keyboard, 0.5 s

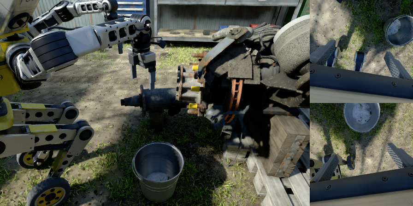R -49 339 665, 0 100 0, 62 0 -78, 110. L -215 321 1007, 0 100 0, 62 0 -78, 110. Camera 1096, 0 56 83, 100 0 0

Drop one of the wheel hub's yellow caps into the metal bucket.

R> f31 L> f31
